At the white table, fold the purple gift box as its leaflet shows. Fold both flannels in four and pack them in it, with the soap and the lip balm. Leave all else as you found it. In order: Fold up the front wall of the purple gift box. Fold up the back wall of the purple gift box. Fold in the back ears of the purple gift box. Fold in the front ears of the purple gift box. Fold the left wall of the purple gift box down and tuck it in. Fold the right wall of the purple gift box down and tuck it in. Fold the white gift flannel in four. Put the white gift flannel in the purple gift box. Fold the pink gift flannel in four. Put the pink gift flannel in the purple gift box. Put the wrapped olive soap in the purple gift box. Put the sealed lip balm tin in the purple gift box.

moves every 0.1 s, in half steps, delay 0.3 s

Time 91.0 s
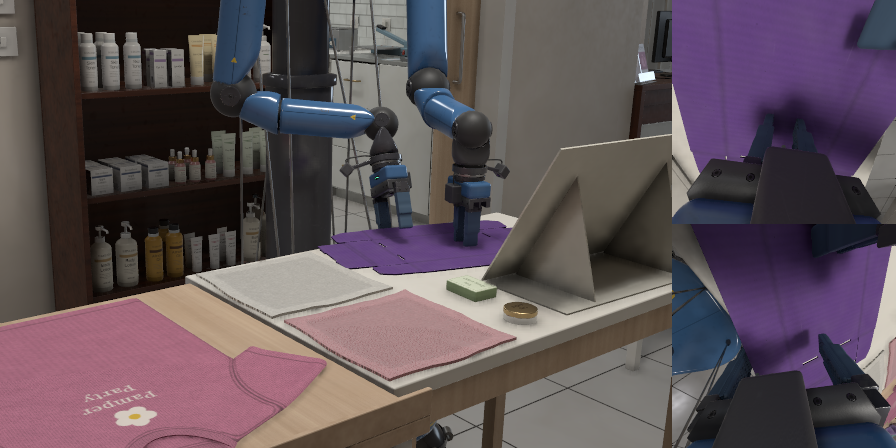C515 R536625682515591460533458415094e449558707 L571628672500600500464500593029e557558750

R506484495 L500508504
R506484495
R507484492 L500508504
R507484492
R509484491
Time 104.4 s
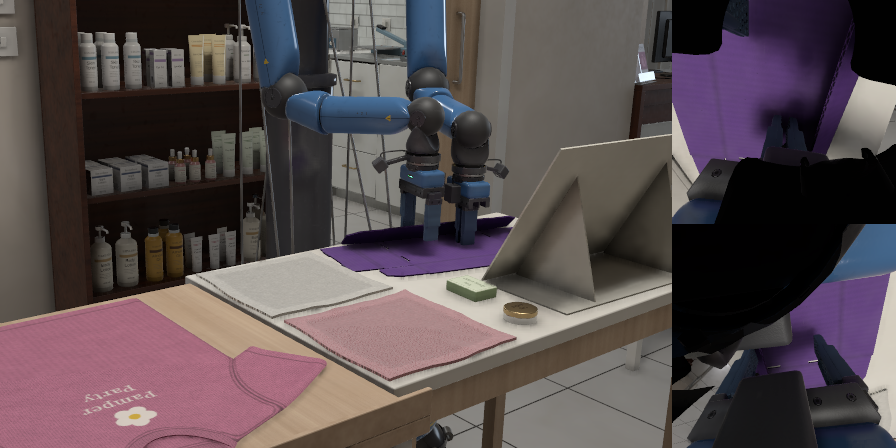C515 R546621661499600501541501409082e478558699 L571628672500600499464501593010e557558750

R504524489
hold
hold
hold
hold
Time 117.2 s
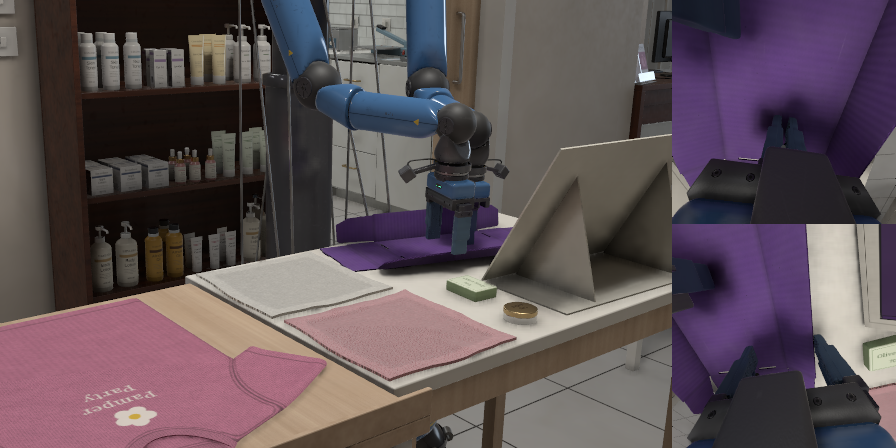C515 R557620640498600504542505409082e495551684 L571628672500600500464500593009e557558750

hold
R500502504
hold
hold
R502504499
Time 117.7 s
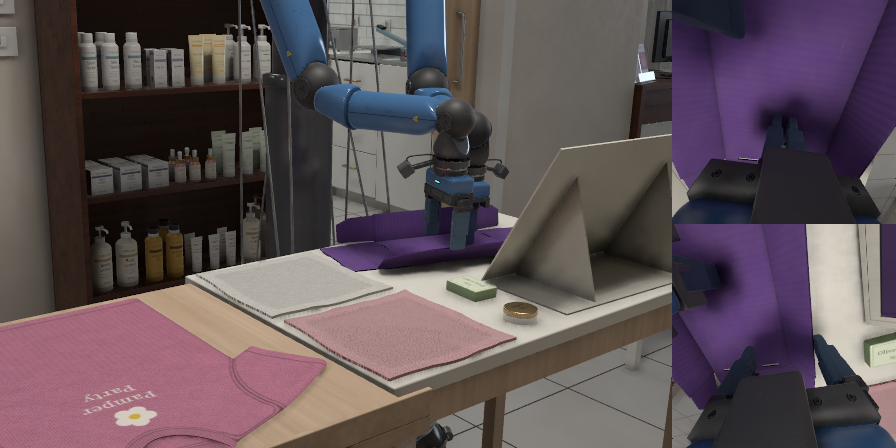C515 R556618641498600504542505409082e494551685 L571628672500600500464500593009e557558750

R503506496505500502500
R505508491508500503500
R506510488511500504500
R506512490513500505500
R505510491514500507500
R502508495512500506500
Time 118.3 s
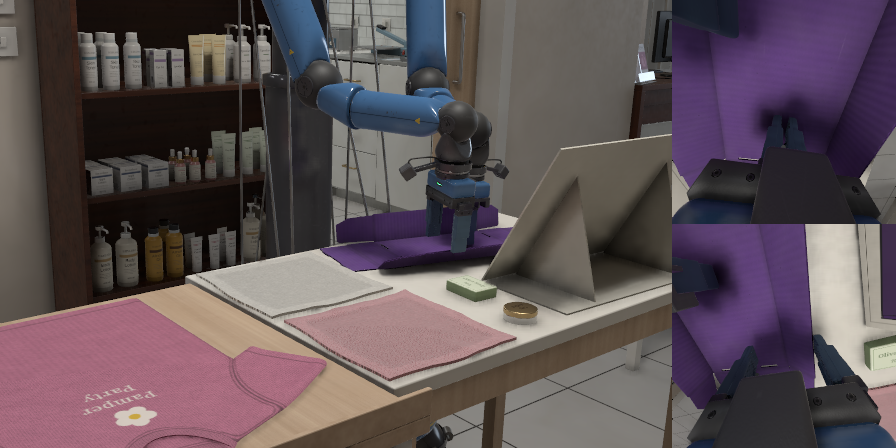C515 R557619640497600508541508409081e495550683 L571628672500600500464500593009e557558750

R501506497509500505500
hold
R500504500
hold
hold
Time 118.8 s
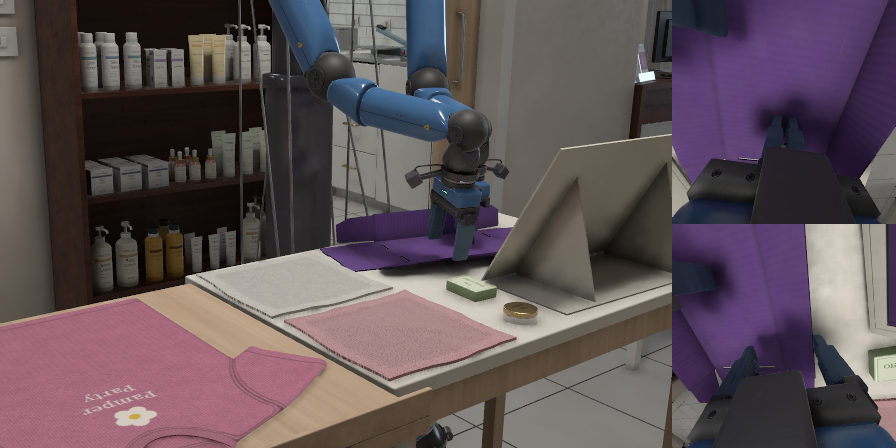C515 R557621638492598517541519411081e501545677 L571628672500600500464500593009e557558750

R500500504
R497494508
R496490511503498501500
R494490512
R495490513
R493490514
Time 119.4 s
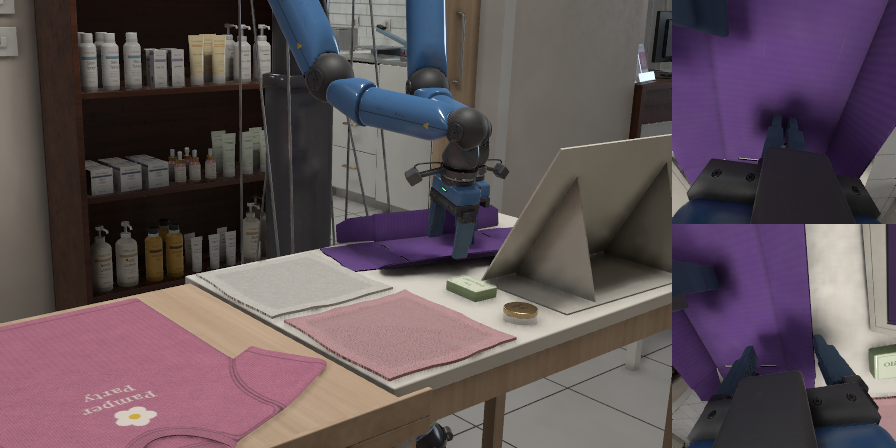C515 R557620639493598517541518410082e501546678 L571628672500600500464500593009e557558750

R494490516
R494492516
R494492516
R494494516
R493496517
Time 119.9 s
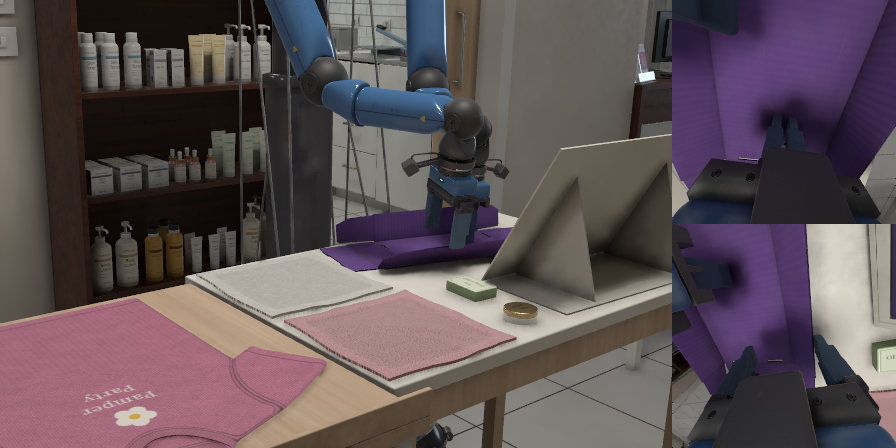C515 R556616642493598516541518411082e498548680 L571628672500600500464500593009e557558750

R492500520
R492506520500500500500
R492510521496500500500
R491512522493500499500
R491512522492500497500
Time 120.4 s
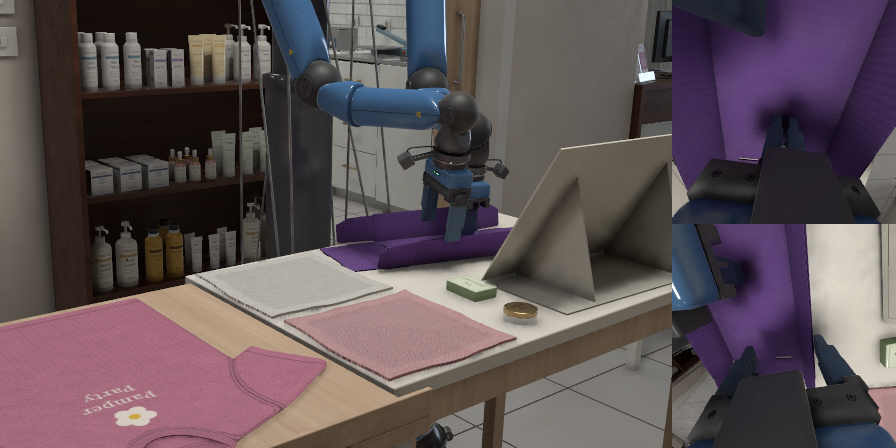C515 R554614645493598516541517411081e495550683 L571628672500600500464500593009e557558750

R492514520491500495500
R493514517491498495500
R493514517492498497500
R493512517493500499500
R493512514496500500500
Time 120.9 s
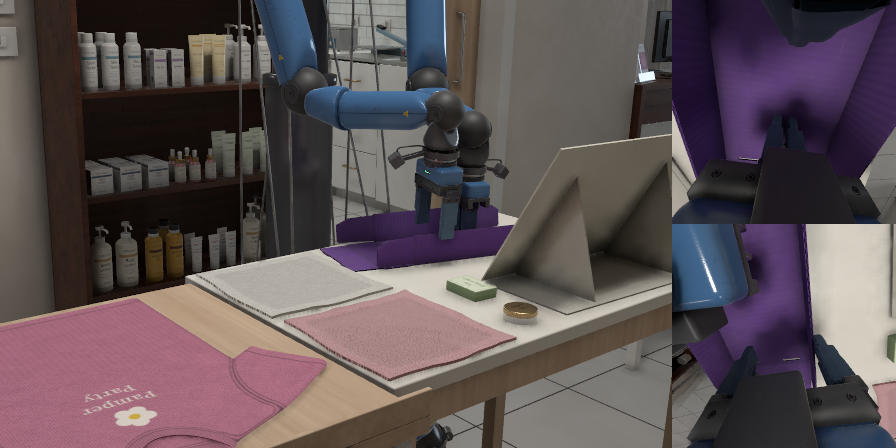C515 R552616650498600506541507409081e488554691 L571628672500600500464500593009e557558750

R495512509498500501500
R496510506
R497508504503500501500
hold
hold
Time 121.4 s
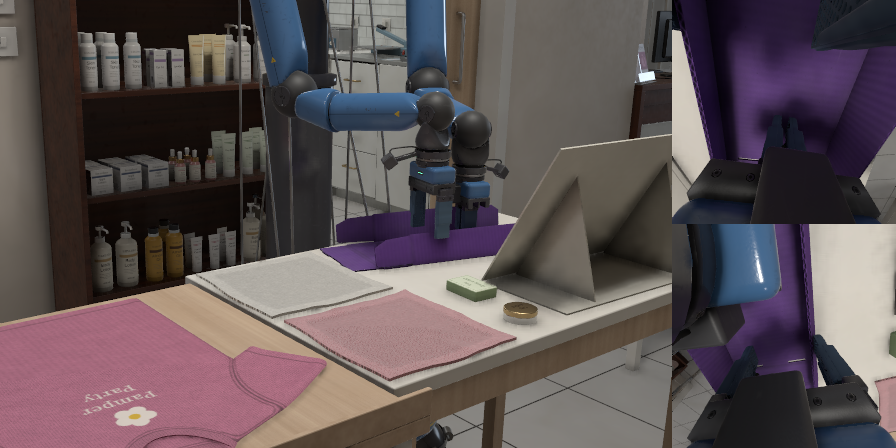C515 R550617654500600499542499409081e483556696 L571628672500600500464500593009e557558750

R502504495
R506502488
R508500480
R509502478
R510504475
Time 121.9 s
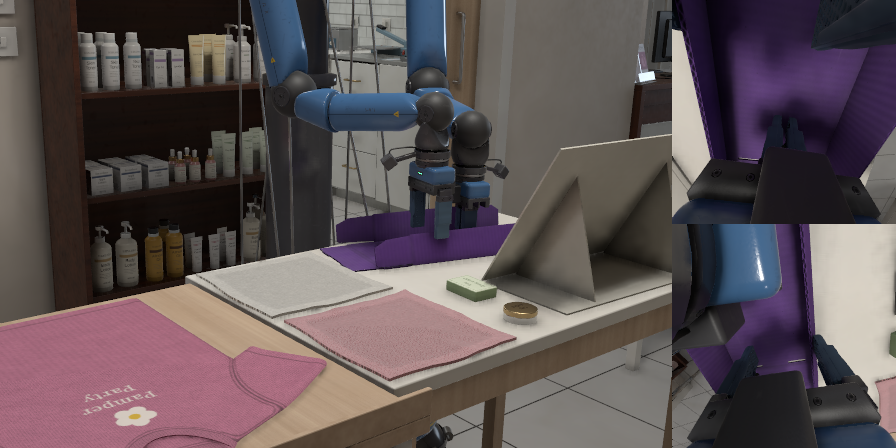C515 R550617653501600500542499409081e482556696 L571628672500600500464500593009e557558750

R512506470
R514506469
R516506468
R514506469
R512504474
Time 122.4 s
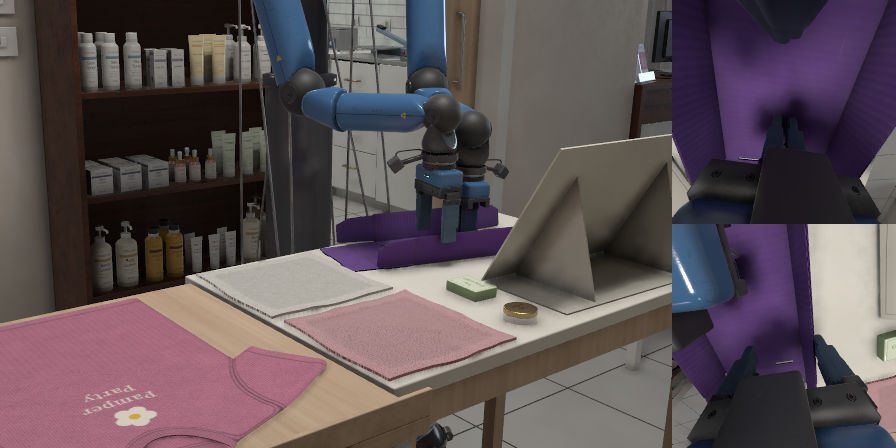C515 R553618647500600501542500409080e487555692 L571628672500600500464500593009e557558750

R510502480
R508502485
R505502491
hold
R503502496
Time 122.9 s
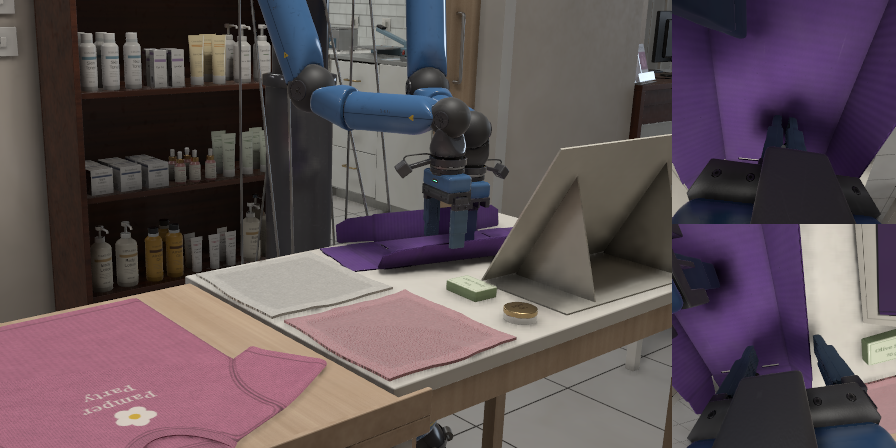C515 R556618641500600501542500409080e492552687 L571628672500600500464500593009e557558750

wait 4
R505504496
hold
R503502496
hold
hold
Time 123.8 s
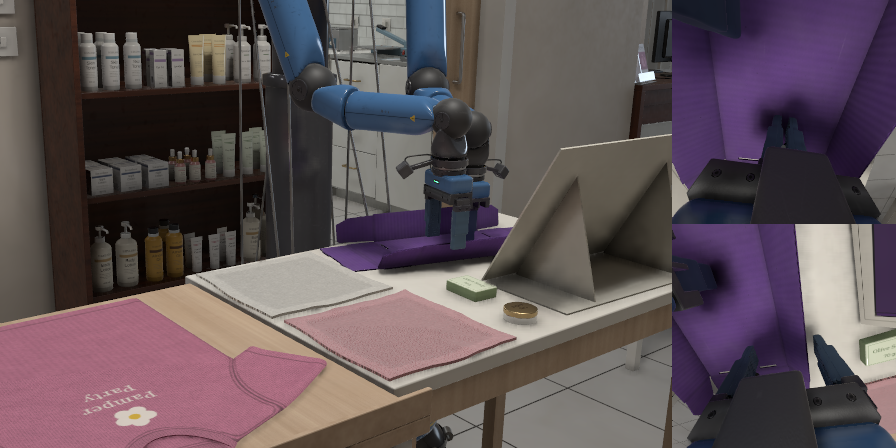C515 R556619640500600501542500409080e492552686 L571628672500600500464500593009e557558750

R500500504504500503500
R497498512506500504500
R496494515508500503500
R493492517509500505500
R493492519
R492496520
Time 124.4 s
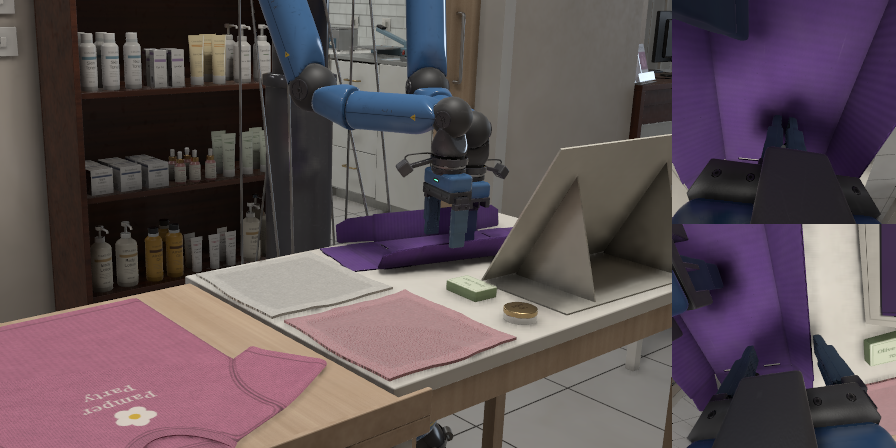C515 R556618642499600503542504409080e493552686 L571628672500600500464500593009e557558750

R492502521499500498500
R492506521495500498500
R492508520492500497500
R493508519494500496500
R493510519
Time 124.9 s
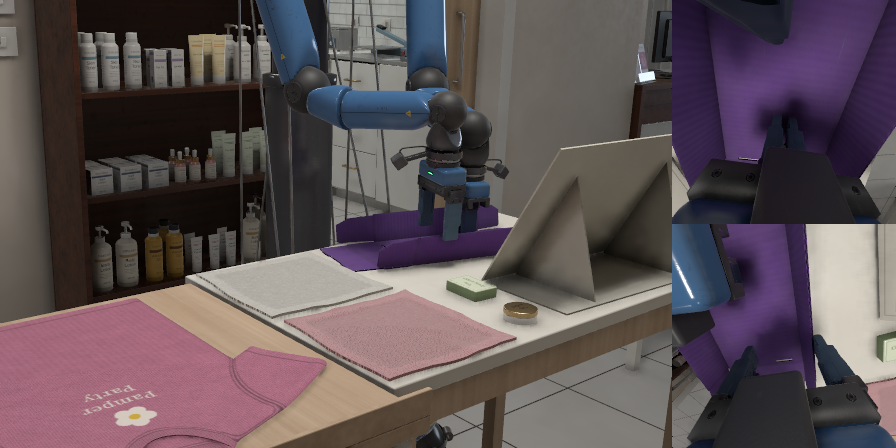C515 R553616648498600504541505409081e490554689 L571628672500600500464500593009e557558750

R492510520
R492512520501498502500
R490514520
R492516520
R493518517
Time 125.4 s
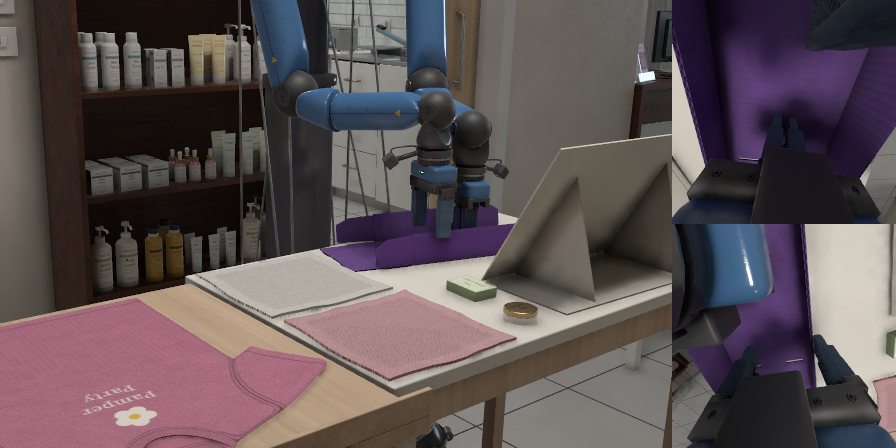C515 R551617653501600500541499409081e483556695 L571628672500600500464500593009e557558750

R493520514
R495522513
R496522511
R495524509
R495526509
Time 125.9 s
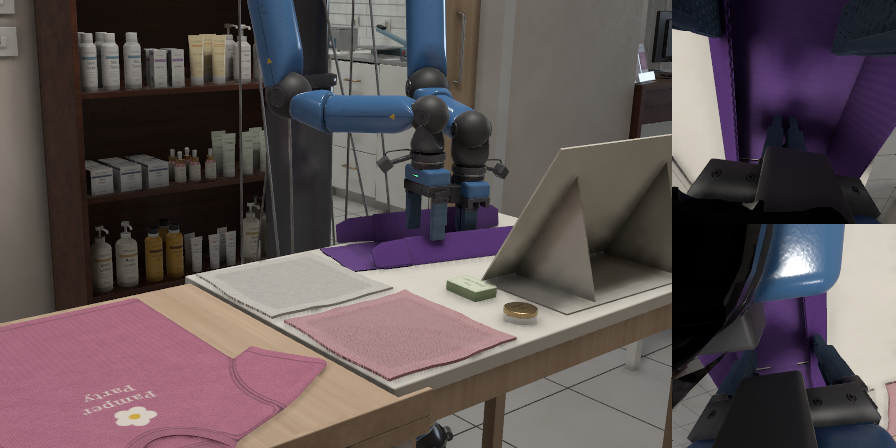C515 R549620658501600499542499409080e480557698 L571628672500600500464500593009e557558750

R495528509
R495528509 L502524499
hold
R496526506
hold
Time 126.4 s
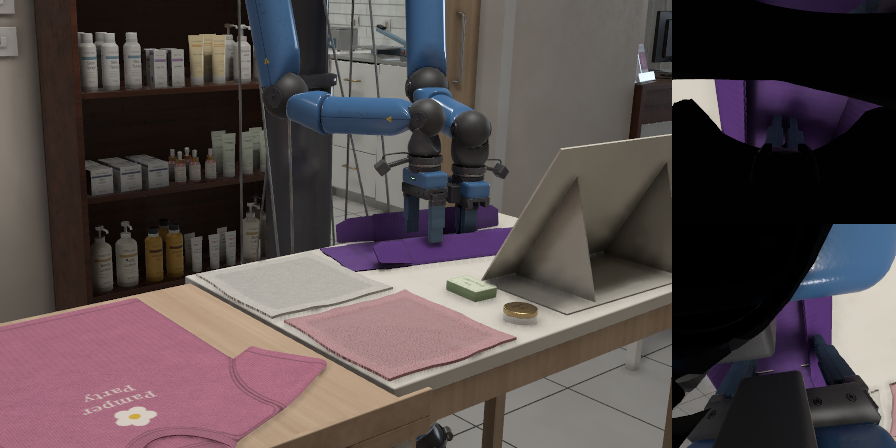C515 R548621659502600497541496409082e478558699 L571628672500600500464500593009e557557750

hold
hold
hold
hold
hold
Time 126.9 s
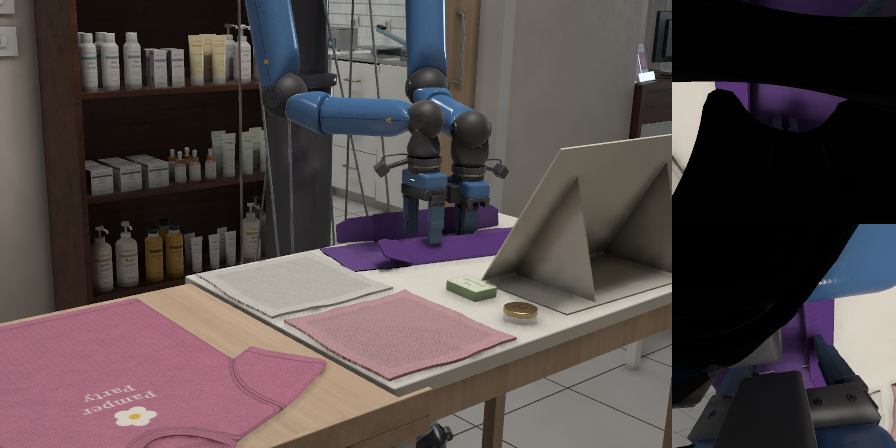C515 R548622660502600496541496409081e478558700 L571628672500600500464500593009e557558750

hold
hold
hold
hold
hold
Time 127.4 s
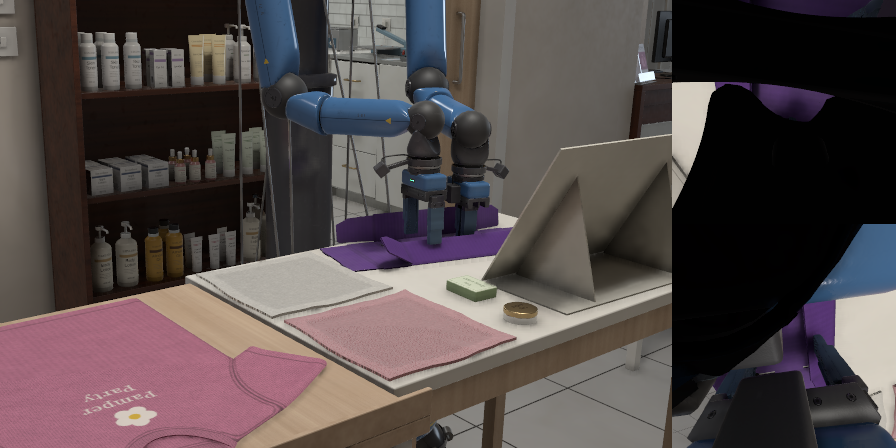C515 R548622660502600497541496409081e478558700 L571628672500600500464500593009e557558750

hold
hold
hold
hold
hold
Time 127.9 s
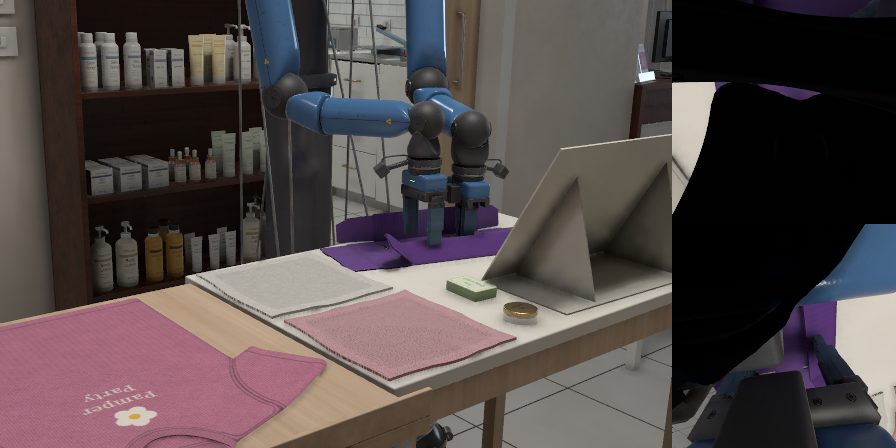C515 R548623660502600497541497409081e478558700 L571628672500600500464500593009e557558750

hold
hold
hold
R501508497
R502502495
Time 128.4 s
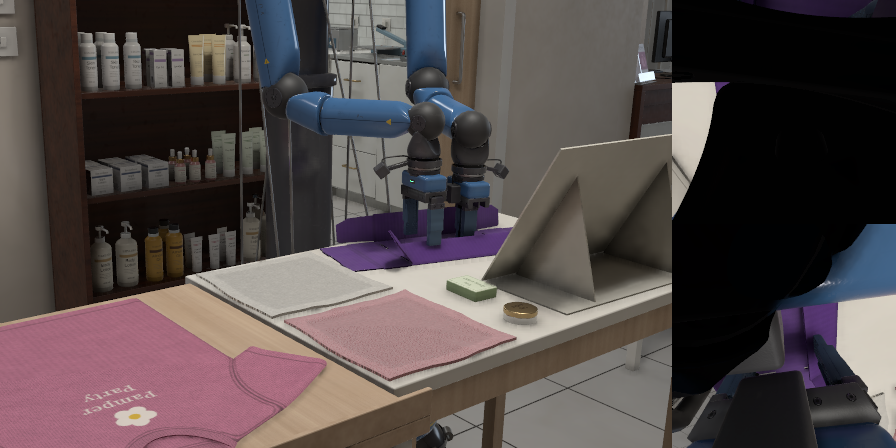C515 R548623660501600498542498409081e478558699 L571628672500600500464500593009e557558750

R503496492
R504492489
R506490484
R507488483
R508488480
